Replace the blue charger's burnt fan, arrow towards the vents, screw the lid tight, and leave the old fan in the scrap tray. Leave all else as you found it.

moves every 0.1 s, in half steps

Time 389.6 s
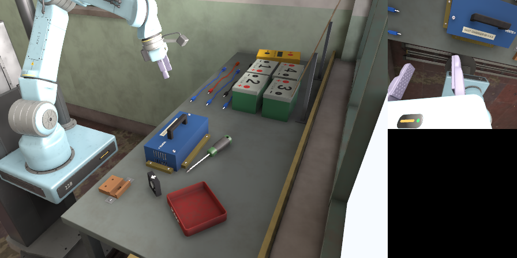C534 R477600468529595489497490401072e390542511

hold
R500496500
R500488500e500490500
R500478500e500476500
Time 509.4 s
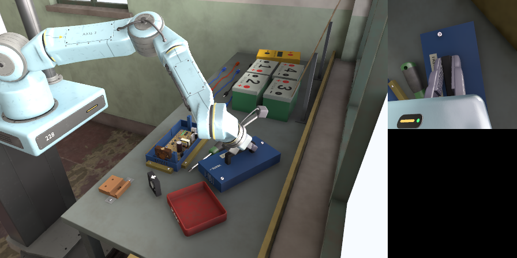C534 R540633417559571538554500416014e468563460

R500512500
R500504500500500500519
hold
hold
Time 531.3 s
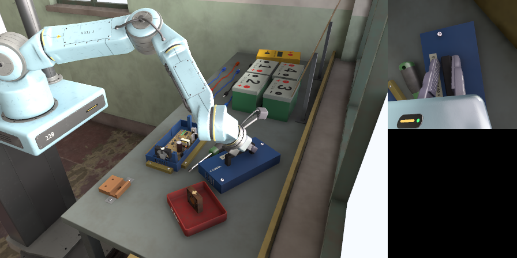C534 R540634417559571539555500417016e468560457

hold
hold
R500498500
R500488500
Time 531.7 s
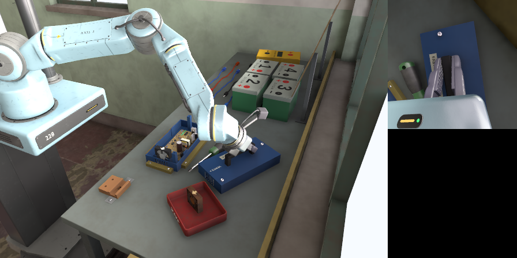C534 R540634417559571539555500417015e468560457

R500472500
R500452500
R500436500e491452502
R498428501
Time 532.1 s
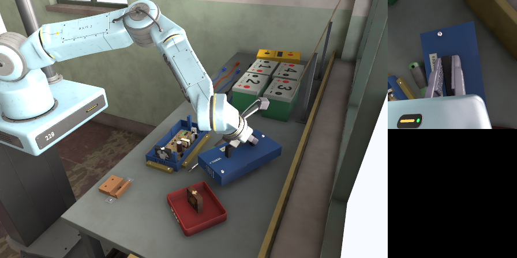C534 R540625417559571539555500417014e467554458

R491430505500498500500
R466454524500490500500
R436478542500482500500
R418494554501476502500
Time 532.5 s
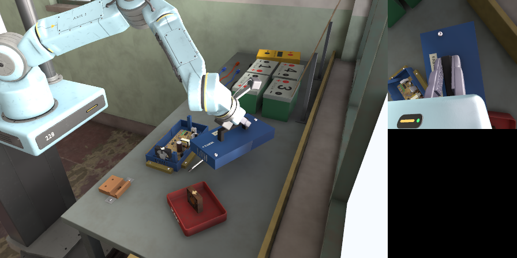C534 R532614422556571542561499420014e464542462

R411502559501474502500
R407506560500474500500e483464536
R405504561500474500500e484470538
R407504560501474502500e485478539
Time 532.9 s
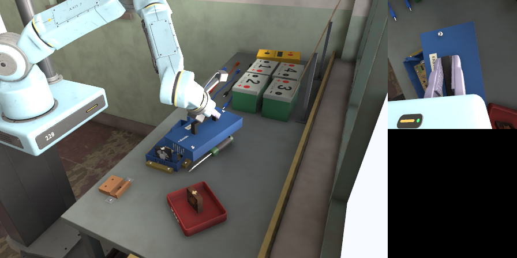C534 R512615435547571552575499433014e460533470

R409504558501474502500e483474533
R407506560500474500500e478466524
R412504556500474500500e477462516
R427504546500478503500
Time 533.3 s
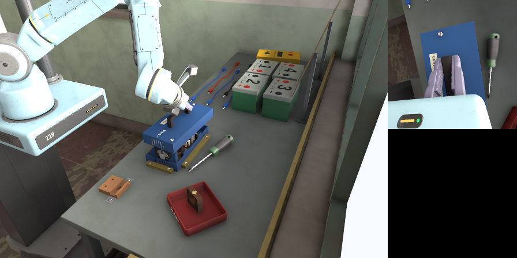C534 R492616447537570561586499449014e455526476

R449504532500486503500e491488517
R474502518500492500500e498500514
R492502506
hold
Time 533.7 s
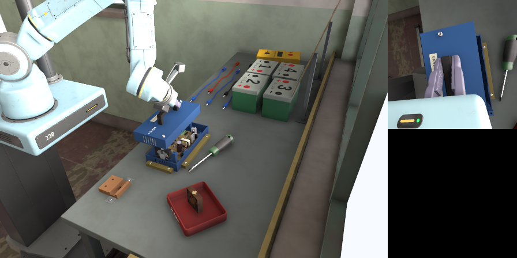C534 R485616452532571563589500455014e454525478

hold
R511500494
R520502487
R526502485
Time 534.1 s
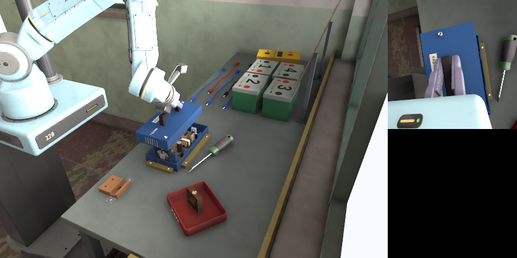C534 R487616450532571563589500455014e455526478

R526502488
R518506491
R511510494
R503516498
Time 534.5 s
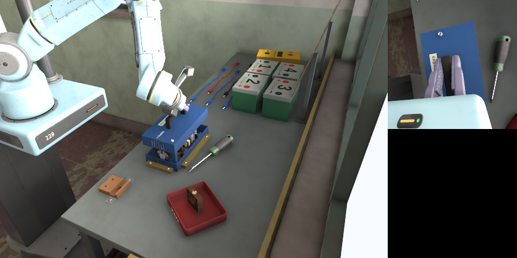C534 R491618448532571563589500455014e456529476

R500520500
R500522500
R500522500
R499520498
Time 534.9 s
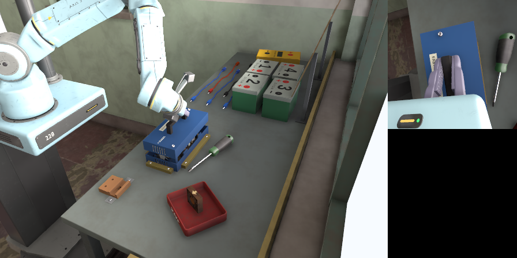C534 R491622448532571563589500455014e458533476

R499516498
hold
R500502500
hold
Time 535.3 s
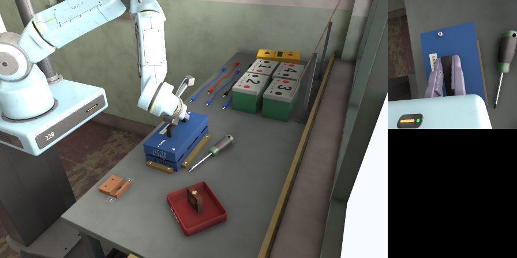C534 R491625448532571563589500455014e459535476

hold
hold
R500500500500498500500
R500502500
R500504500
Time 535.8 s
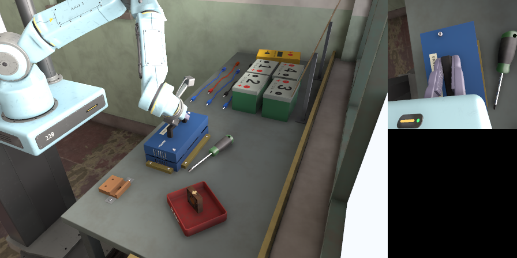C534 R491625448532571563590500456014e459535475

R500504500
R499502498498500501500
hold
hold
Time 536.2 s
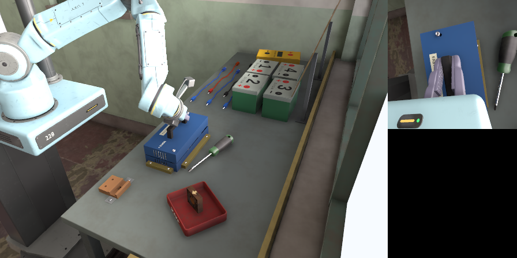C534 R491626448531571563590500456014e460535475

R502500499
R501500502
R500500503
R497500502
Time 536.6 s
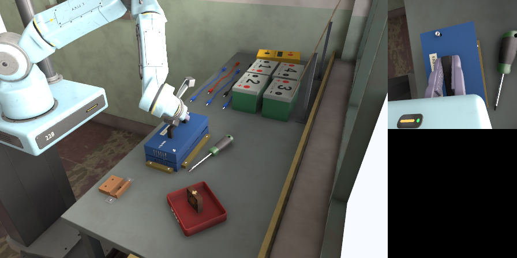C534 R491626448531571563590500456014e460535476

R497500500
R499500498
R500500497
hold
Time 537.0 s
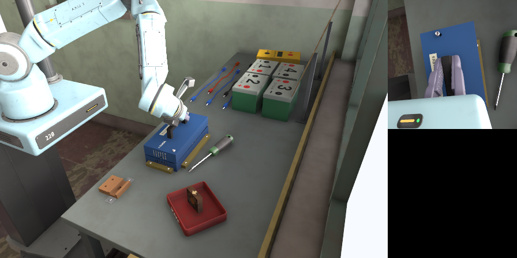C534 R491626448531571563590500456014e460536476

hold
R500496500
R500492500
hold
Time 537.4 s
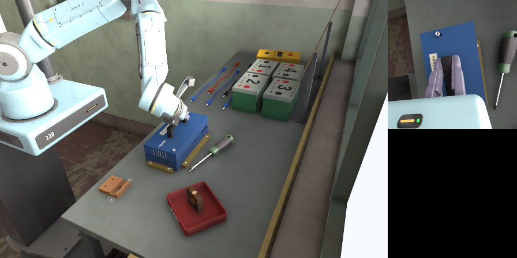C534 R491625448531571563590500456014e459535475

R500496500498502501500
hold
hold
hold
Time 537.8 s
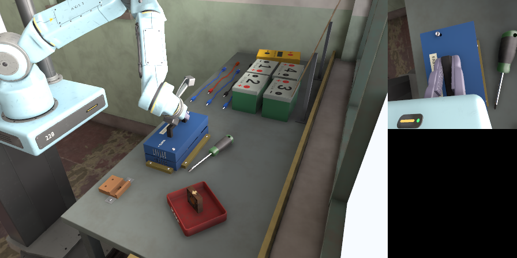C534 R491625448531571563589501455014e459535476

hold
hold
hold
hold
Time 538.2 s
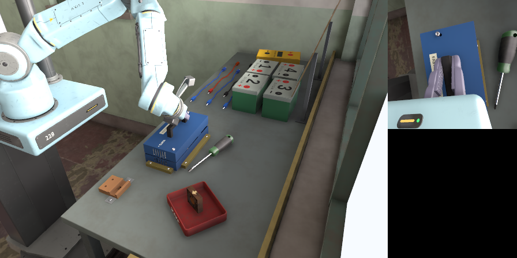C534 R491625448531571563589501455014e459535476

hold
hold
hold
hold
R500500497
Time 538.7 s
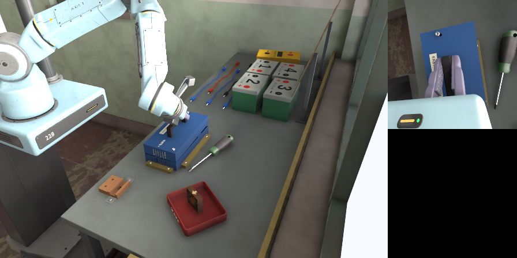C534 R491625448531571563589501455014e459535476

R500502497
R499504498
R499504498
hold
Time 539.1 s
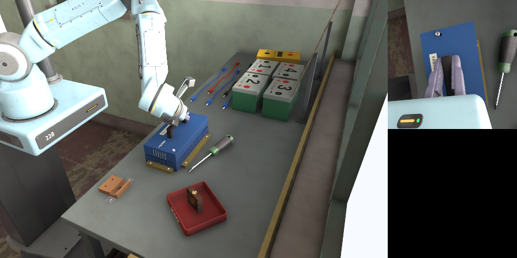C534 R491626448532571563589500455014e460535475

R499500498
R499500498
R502500499
hold
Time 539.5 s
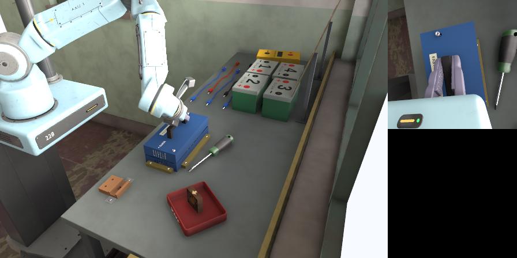C534 R491626448532571563589501455014e460536475

R500500503
R497500502
R497500500
hold
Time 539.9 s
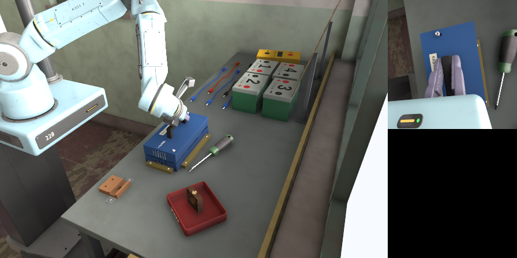C534 R491626448532571563589500455014e460536476

hold
R500502500
hold
hold
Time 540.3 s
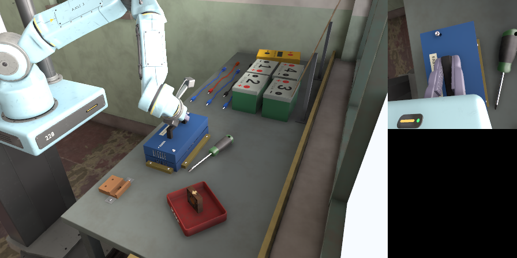C534 R491626448532571563589500455014e460536476

R500496500
R500492500
hold
hold
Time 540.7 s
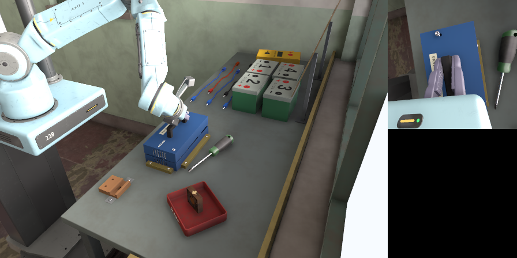C534 R491625448531571563589501455014e459535476

hold
hold
R502500499
R502502499
R500502500
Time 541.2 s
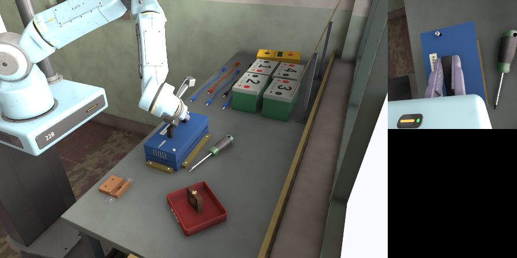C534 R491625448531571563589501455014e460535476

R497502500
hold
R500500497
R502500499
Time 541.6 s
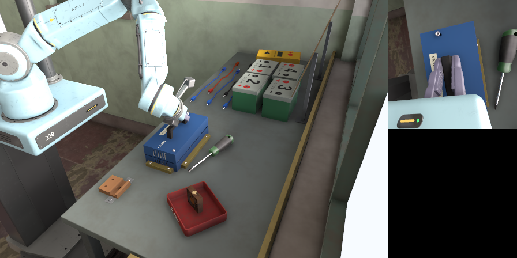C534 R491626448531571563589500455014e460536476

R501500502
R500500503
R498500501
R497500500
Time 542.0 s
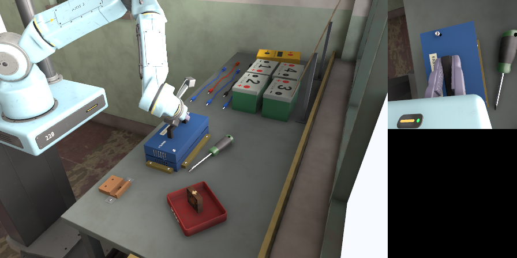C534 R492626448531571563589500455014e460536476

hold
R499500498
hold
hold
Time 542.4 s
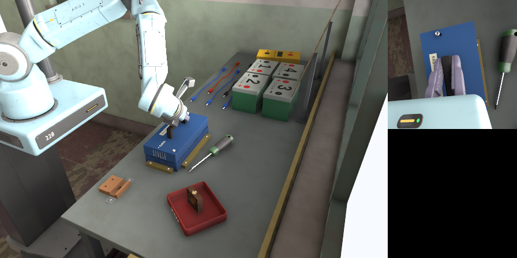C534 R491626448531571563589500455014e460536476

R500500500
hold
hold
R500496500
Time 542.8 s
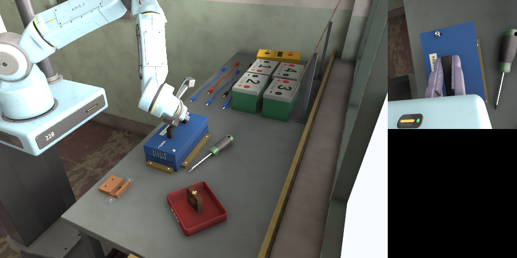C534 R491626448531571563589500455014e460536476

R500492500
hold
hold
hold
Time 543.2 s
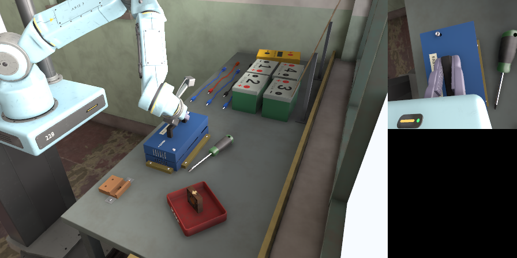C534 R491625448531571563589501455014e459535476

hold
hold
hold
hold
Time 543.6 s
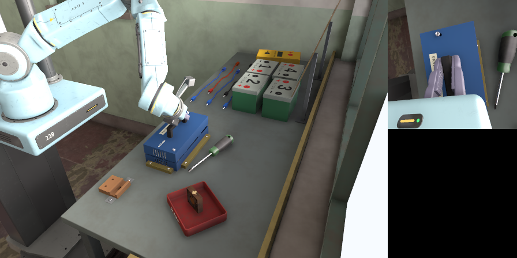C534 R491625448532571563589501455014e459535476

hold
hold
hold
hold
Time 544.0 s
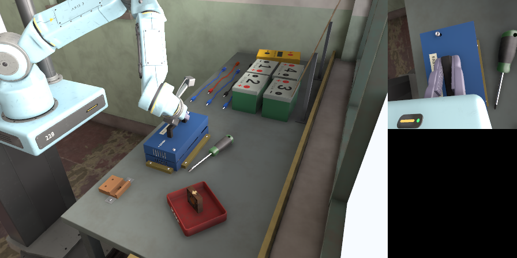C534 R491625448532571563589501455014e459535476

hold
Re498494497
R500500500
R499502498
